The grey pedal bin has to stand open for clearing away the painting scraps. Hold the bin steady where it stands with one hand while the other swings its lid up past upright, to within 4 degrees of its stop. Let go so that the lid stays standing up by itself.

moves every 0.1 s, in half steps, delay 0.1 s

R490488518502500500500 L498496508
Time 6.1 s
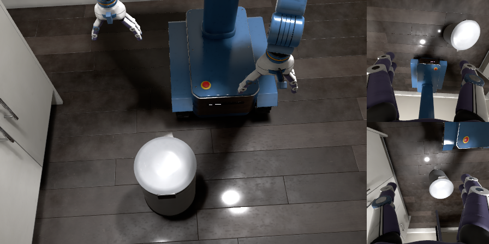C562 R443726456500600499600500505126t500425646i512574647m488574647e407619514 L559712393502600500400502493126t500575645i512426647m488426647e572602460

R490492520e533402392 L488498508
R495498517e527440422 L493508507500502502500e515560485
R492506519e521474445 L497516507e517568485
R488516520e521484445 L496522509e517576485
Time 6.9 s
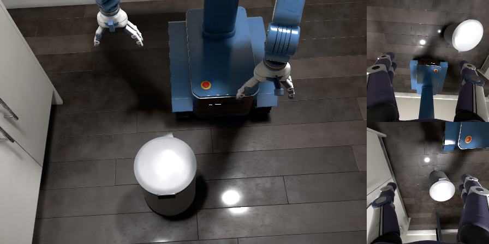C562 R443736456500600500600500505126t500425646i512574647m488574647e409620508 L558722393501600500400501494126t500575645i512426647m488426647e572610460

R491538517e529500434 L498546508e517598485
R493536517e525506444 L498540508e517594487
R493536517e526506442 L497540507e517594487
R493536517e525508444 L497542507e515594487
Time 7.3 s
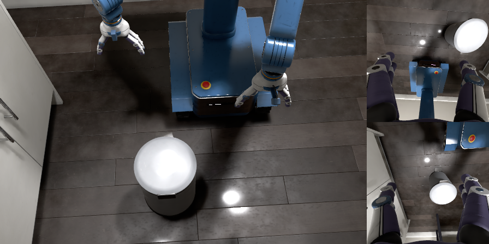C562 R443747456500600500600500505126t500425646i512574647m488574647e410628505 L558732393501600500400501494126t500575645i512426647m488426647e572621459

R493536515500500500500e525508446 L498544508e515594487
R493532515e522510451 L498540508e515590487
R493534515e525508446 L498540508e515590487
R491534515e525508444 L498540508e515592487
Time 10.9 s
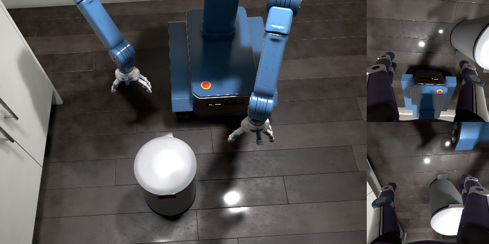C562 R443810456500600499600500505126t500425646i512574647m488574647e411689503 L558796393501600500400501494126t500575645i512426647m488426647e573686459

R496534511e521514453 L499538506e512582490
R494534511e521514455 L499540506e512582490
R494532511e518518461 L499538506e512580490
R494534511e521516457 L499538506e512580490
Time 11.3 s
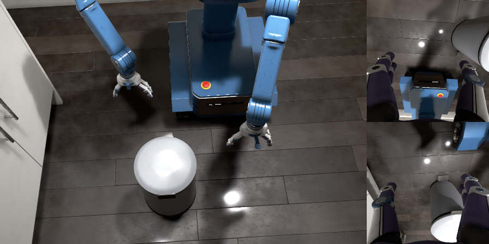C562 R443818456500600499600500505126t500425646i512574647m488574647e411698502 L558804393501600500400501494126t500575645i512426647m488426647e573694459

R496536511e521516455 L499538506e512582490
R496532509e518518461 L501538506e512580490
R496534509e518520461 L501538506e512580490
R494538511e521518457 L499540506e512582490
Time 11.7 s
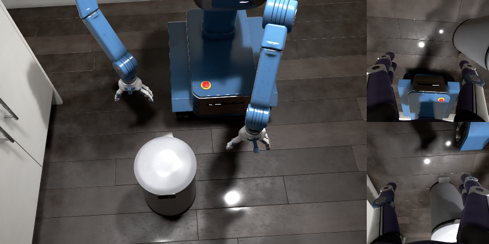C562 R443827456500600499600500505126t500425646i512574647m488574647e411707502 L558813393501600500400501494126t500575645i512426647m488426647e573703459

R494536511e518518461 L499540504e510582490
R496536509e520518459 L499542506e510582490
R496536509e518520461 L499540506e510582492
R496536509e517524465 L499540506e510582492
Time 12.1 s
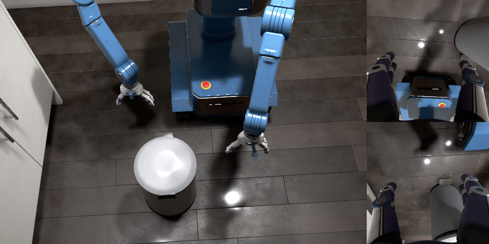C562 R443836456500600499600500505126t500425646i512574647m488574647e411715502 L558822393501600500400501494126t500575645i512426647m488426647e573712459

R494538509e517526467 L499542504e510582492
R496542509e520524459 L501546506e510584490
R496542509e520522459 L501546506e510584490
R496540509e518524461 L501544504e510584490
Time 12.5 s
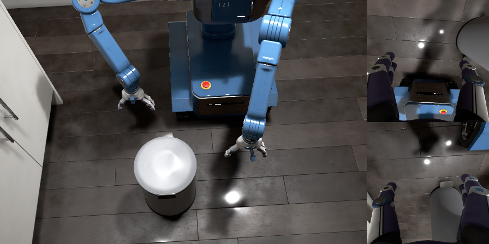C562 R443846456500600499600500505126t500425646i512574647m488574647e411725502 L558832393501600500400501494126t500575645i512426647m488426647e573722459

R494536509e514526468 L499540504e510580492
R494534509e513528474 L499538506e510576492
R494528509e507534487 L499532506e507572493
R497518507e507524487 L499520504e507560493
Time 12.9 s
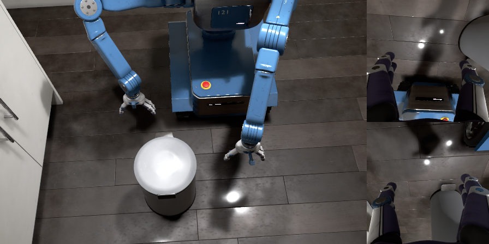C562 R443855456500600499600500505126t500425646i512574647m488574647e411735502 L558841393501600500400501494126t500575645i512426647m488426647e573732459

R496508509e511504476 L499512504
L499504504
hold
hold
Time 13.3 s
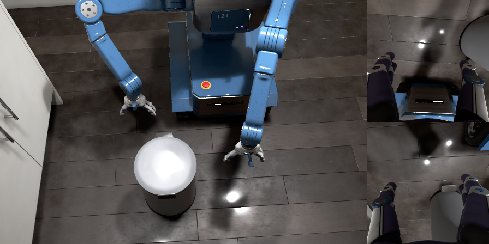C562 R443858456500600499600500505126t500425646i512574647m488574647e410741505 L558843393501600500400501494126t500575645i512426647m488426647e573736459

hold
R494494509
Lt500505497i500495497m500495497
Lt500515491i500485492m500485492
Lt500522484i500477486m500477486
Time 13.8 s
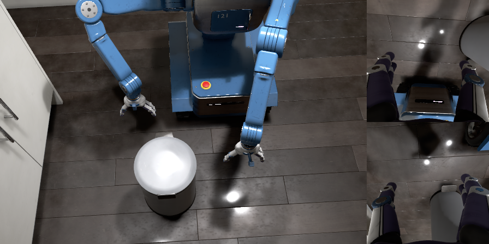C562 R443858456500600499600500505126t500425646i512574647m488574647e410741504 L558843393501600500400501494126t500576645i512425646m488425646e573736459

Lt500522483i500477485m500477485
Lt500514488i500485489m500485489
hold
hold
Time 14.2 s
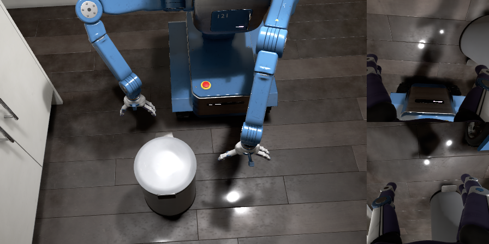C562 R443858456500600499600500505126t500425646i512574647m488574647e410741504 L558844393501600500400501494126t500600627i512400631m488400631e573736459

hold
R497490506498494502500t500506500i500493500m500493500 L495500503497506506500
R498486502493488505500t500512500i500488500m500488500 L491502502494512511500
R499480496488480508500t500511500i500489500m500489500 L487502502490520518500
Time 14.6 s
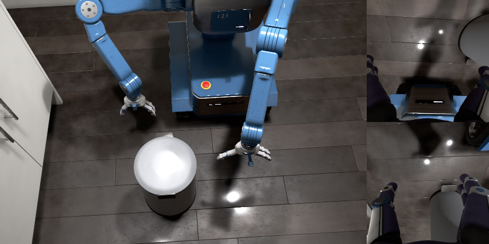C562 R443857456499600498600501508123t500429646i512569647m488569647e410741504 L557844393499600498400499497126t500602626i512398629m488398629e573736459

R500478492488476510500t500509499i500490499m500490499 L483500503488524522500
R502476490486474511500t500507500i500489500m500489500 L481500502485526524500
R504474489485472513500t500506500i500489500m500489500 L481502502483526525500
R505472487483472513500t500506500i500488500m500488500 L481500502481526523500
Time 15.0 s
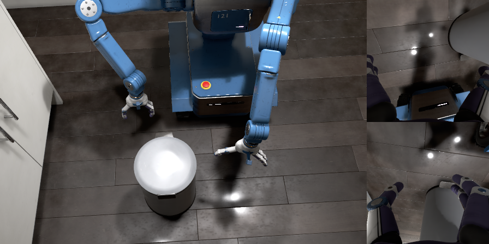C562 R445854452493599488597510524096t500441646i512555647m488555647e410741506 L554845392483598491402484514126t500602625i512398629m488398629e574732459

R503472486483474515500t500507500i500489500m500489500 L481502502481526523500
R503472486483474515500t500508500i500496500m500496500 L479504504481526523500
R505472485483472515500t500508500i500495500m500495500 L476506506482528521500
R503472484483472513500t500509500 L475508505480526520500
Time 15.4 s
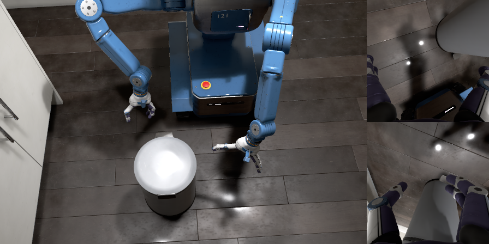C562 R447850447486596474588524540078t500450646i512544647m488544647e411739504 L549846392465592483410472534126t500602625i512398629m488398629e577731459

R501472482483472513500t500499500i500498500m500498500 L471510504478526520500
R501472482483474513500t500508499i500490499m500490499 L466510506477526522500
R501472482483474515500t500503500i500499500m500499500 L462512505477526522500
R501474482483474513500t500504500 L460512505475524522500
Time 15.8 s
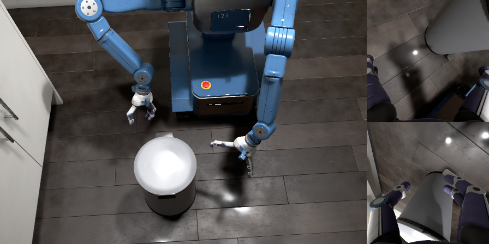C562 R449845441483590461576537553064t500456646i512538646m488538646e411739504 L542848392449583478423467554126t500602625i512398629m488398629e579734457

R501474482483474513500 L458512504475522522500
R501474482483476513500 L456510504474520519500
R502474480485476513500 L456510504473520521500
R502474480485476513500 L456508506471520521500
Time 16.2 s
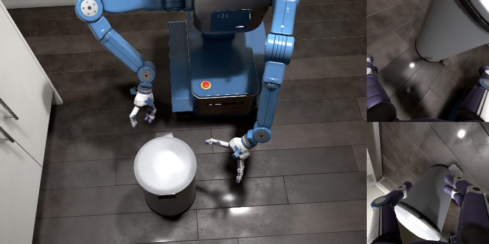C562 R451841435483583447561551561065t500458646i512540647m488540647e411738503 L533851391434571474437468571126t500602625i512398629m488398629e580742456

R502472480485474513500 L456508508471518521500
R501474482483474513500 L455508510471516521500
R501472482483476515500 L455508512470514521500
R503474482485476515500 L457506514470514521500
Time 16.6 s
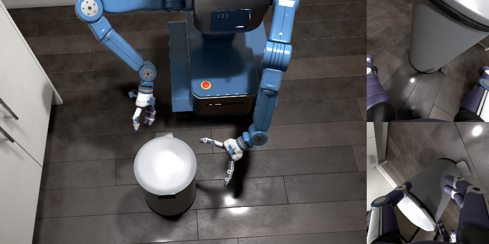C562 R453836429486575436544563564065t500458646i512540647m488540647e411738503 L524853392421554470452476584126t500602625i512398629m488398629e580752455

R503472482485476515500 L458502516470512521500
R501474484485478513500 L462502519472510519500
R500478490488482512500 L468500518477508516500
R499482494492486511500 L477498516484506511500
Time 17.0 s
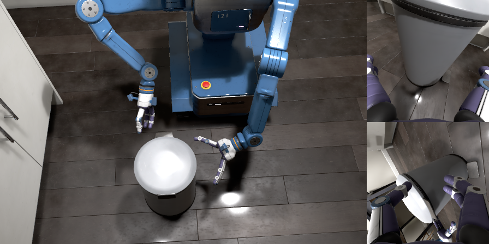C562 R455832424489567427527573563065t500458646i512540647m488540647e412737502 L515854394413537468461488591126t500602625i512398629m488398629e579762456

R498484498495490507500 L483498513488504508500
R496488501495494503500 L492496511493502505500
L497496507
hold
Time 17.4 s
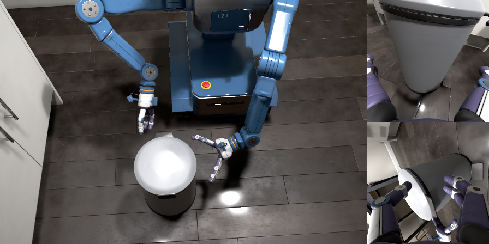C562 R456830422491564424519576562065t500458646i512540647m488540647e412737501 L512854396410530467464493593126t500602625i512398629m488398629e578767457

hold
L501496504
hold
R490492508
R490490510 L501494506
hold
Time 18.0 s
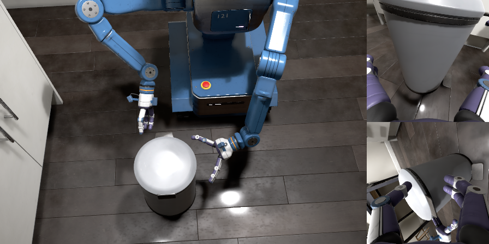C562 R456830422491564424519576561065t500458646i512540647m488540647e412738502 L512854396410530467464493593126t500602625i512398629m488398629e578767458

hold
hold
R504492499498494498500 L480494498500500502500t500495505i500506504m500506504
R519490487497486495500 L459492490499502504500
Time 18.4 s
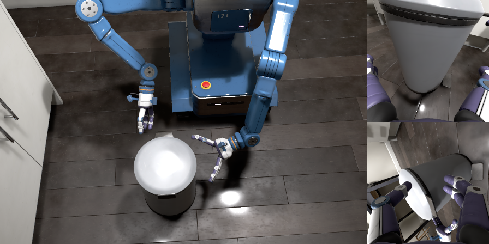C562 R456830423491564423519576561065t500458646i512540647m488540647e411739504 L512854396410530467464493593126t500602625i512398629m488398629e578767457

R531490477497482495500 L448492486t500495504i500506503m500506503
R538490475499480494500 L450490486t500493506i500505503m500505503
R539492475499480496500 L457490492498500502500t500493506i500505503m500505503
R533494476499484496500 L474492497t500494505i500505504m500505504
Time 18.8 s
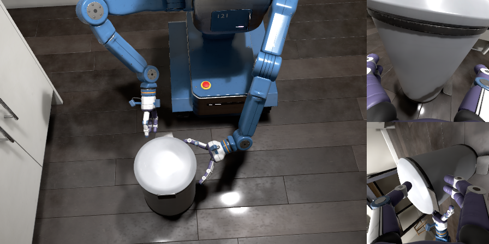C562 R463829417502563422515577562065t500458646i512540647m488540647e419729491 L503853392409528468465492593126t500596631i512405633m488405633e575773460

R526494481500488498500 L489494504t500493505i500505503m500505503
R517494487500492500500 L497494507t500492505
R507494495 Lt500493504m500507504
Lt500499501i500501501m500505504
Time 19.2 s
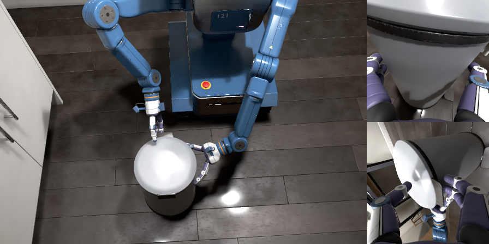C562 R469829413510563423510577563065t500458646i512540647m488540647e429721480 L499853391409528468465493593126t500588638i512409636m488411637e574777462

Lt500498501i500502501m500501500
Lt500494503i500505503m500502501
R497494504
R497480504 Lm500503502
R495462503 Li500505503
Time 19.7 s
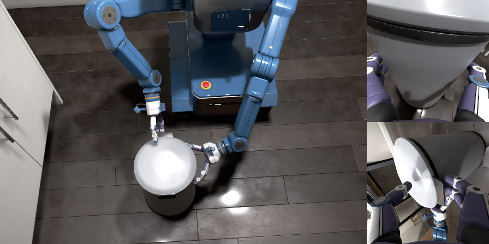C562 R470829412510562422510577563065t500458646i512540647m488540647e430721479 L499853391409528468465493593126t500587638i512410636m488412637e574777462

R493440503500504500500
R494420501500508502500
R495402493499510504500m500498500
R497392485499508504500
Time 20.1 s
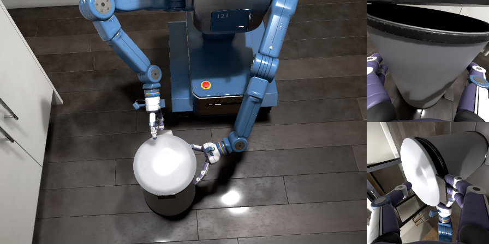C562 R470818412508562422511577563066t500458646i512540647m488542647e425718489 L499853391409528468465493593126t500586638i512410636m488412638e574777462

R497390475500508502500
R496390467498510502500m500497499
R498394457497510504500m500496499
R502402447497510504500
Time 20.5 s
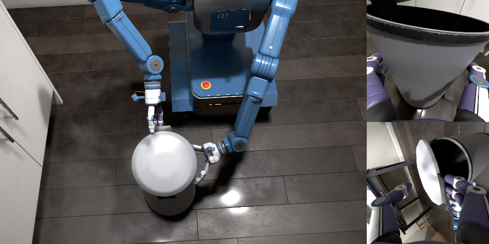C562 R470797406501562422514577562066t500458646i512541647m488542647e431702496 L499853391409528468465493593126t500586639i512410636m488412638e574777462

R502406437495510503500
R503414431495510503500
R503422423495510503500m500497500
R506426418495508505500m500496500
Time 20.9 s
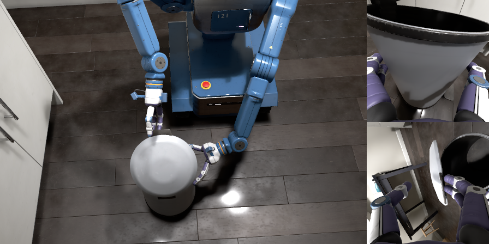C562 R471778393494560421516579559066t500458646i512541647m488541646e454684495 L499853391409528468465493593126t500586639i512410636m488412638e574777462

R505434411495508505500
R506442407493510505500
R507456403493510505500
R507464403493510507500
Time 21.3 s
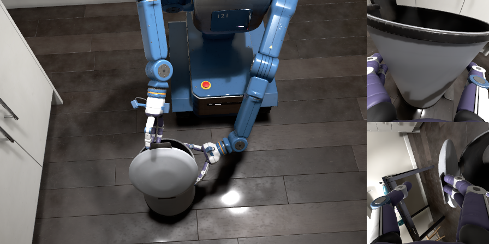C562 R472765374486558419517581555065t500458646i512541647m488540646e473681489 L499853391409528468465493593126t500586639i512410637m488412638e574777462

R507476412495510505500m500498500
R506486426495508505500
R503494442495506503500m500499500
R502498460495504503500m500501500
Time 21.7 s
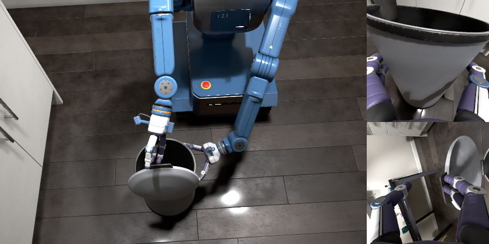C562 R473759355479554419517584552065t500458646i512541647m488539646e483688477 L499853391409528468465493593126t500586639i512410637m488412638e574777462

R501498474496504501500
R501500486m500502500
hold
R499500504498500502500
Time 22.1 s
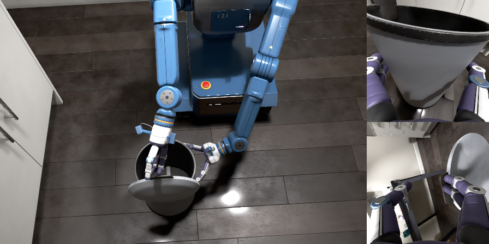C562 R474759347476553418518585550065t500458646i512541647m488540646e485693472 L499853391409528468465493593126t500586639i512411637m488413638e574777462

Lt500495503m500501500
hold
R498500508t500494500i500506500m500506500 L504492509t500496502
R500494522t500483500i500517500m500517500 L518492514t500499501i500501501
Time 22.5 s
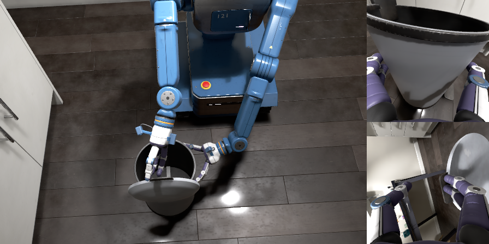C562 R474758347476552418517586549065t500458646i512541647m488540646e485693471 L499853391409528468465493593126t500586639i512411637m488413638e574777462

R502486541 L535494521t500502499i500499499m500499500
R503476566 L557494530t500508494i500493495m500494496
R505470580 L573496533t500517486i500486491m500485490
R506468587 L579496534500500500500m500486491
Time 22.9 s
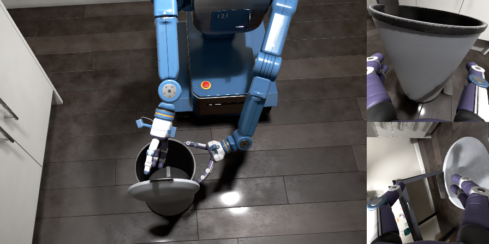C562 R474756354476552418517586549097t500442646i512556647m488556647e485688477 L506853393409528468465493593126t500587638i512410636m488411637e576771459

R506468587 L579496534
R504474574 L566496529
R503482556 L549496522
R502492531 L526498513
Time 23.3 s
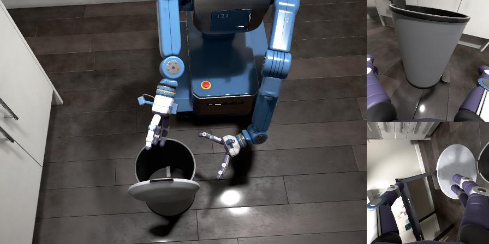C562 R476749370476551418517586548099t500441646i512557647m488557647e486678492 L521853399410528467464493593126t500601626i512398629m488398629e583764456

hold
hold
hold
L500496502
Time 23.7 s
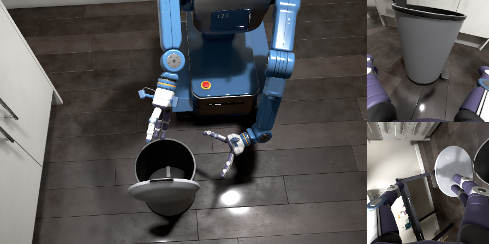C562 R476748373476552418517586549099t500441646i512557647m488557647e486677495 L525853401409528468465493593126t500602626i512398629m488397628e585763455

hold
hold
R501500504
hold
hold
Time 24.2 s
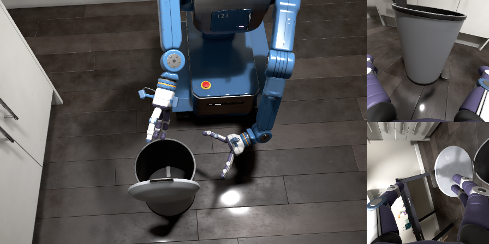C562 R476748373476552418517586549099t500441646i512557647m488557647e486677495 L525853400409528468465493593126t500602626i512398629m488397628e585763455

hold
hold
hold
hold
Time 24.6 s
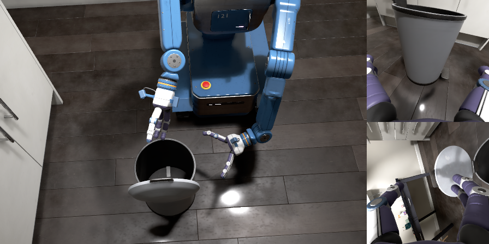C562 R476748373476552418517586549099t500441646i512557647m488557647e486677495 L525853400409528468465493593126t500602626i512398629m488397628e585763455

hold
hold
hold
hold
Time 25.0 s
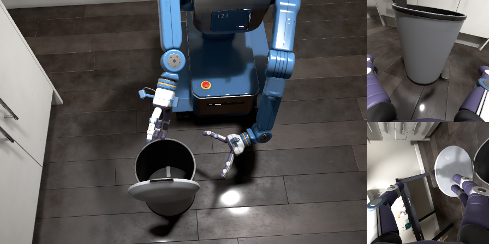C562 R476748373476552418517586549099t500441646i512557647m488557647e486677495 L525853400409528468465493593126t500602626i512398629m488397628e585763455

done
